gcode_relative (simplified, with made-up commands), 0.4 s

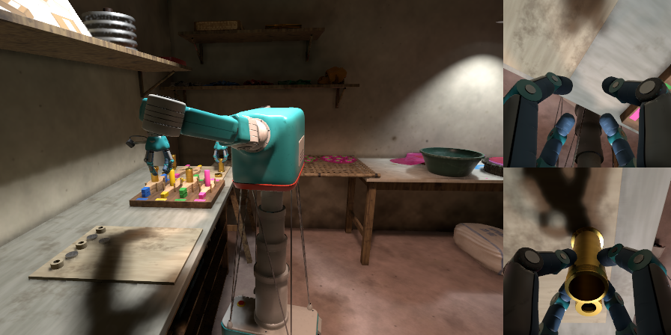R 433 -480 81, 1 1 -100, -83 56 0, 30, tips 0 -22 122, 22 0 122, 0 21 122, -22 0 122. L 343 330 235, 0 -1 -100, 100 -4 0, 42, tips 0 28 123, 27 0 123, 0 -27 123, -27 0 123. Base. Camera -246 1202 499, 26 -93 -25, -96 -27 -1

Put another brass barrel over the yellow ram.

T1 G91 G1 X0.5 Y3.9 Z24.6 A0.0 B0.0 C0.0 S13.8
T1 M100 (thumb) 0.0 8.1 -4.4
T1 M100 (index) -12.1 0.0 -7.3
T1 M100 (middle) 0.0 -11.2 -7.2
T1 M100 (ring) 11.1 0.0 -6.3
T2 G91 G1 X0.0 Y0.0 Z0.0 A0.0 B0.0 C0.0 S42.0
